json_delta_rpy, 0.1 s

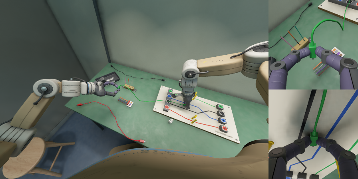R 339 -422 813, -10 -32 -94, 96 -29 -1, 6, tips 0 -11 145, 0 12 146. L 458 29 943, 33 -76 -56, -94 -25 -22, 6, tips 0 11 146, 0 -12 145. Base. Camera 96 -14 1370, 61 -11 -78, -17 -99 0

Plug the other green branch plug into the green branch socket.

{"right": {"position": {"x": 1.8, "y": -0.3, "z": 2.6}, "rotation": {"roll": 0.4, "pitch": -0.8, "yaw": 0.2}, "grip": 0.00}, "left": {"position": {"x": 0.0, "y": -0.2, "z": 0.3}, "grip": 0.00}}
